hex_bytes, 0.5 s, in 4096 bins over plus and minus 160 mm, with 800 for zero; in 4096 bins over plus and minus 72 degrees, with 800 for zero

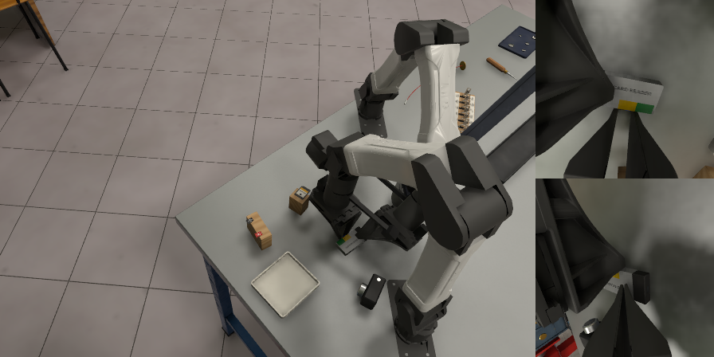R 208 811 445, -55 77 -32, 55 63 56, 2. L 171 822 451, -3 100 1, -79 -2 -61, 16. Camera 834, 0 81 59, 100 0 0

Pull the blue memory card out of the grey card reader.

800800800800800800F777BC7FE8047FF7F3809E77
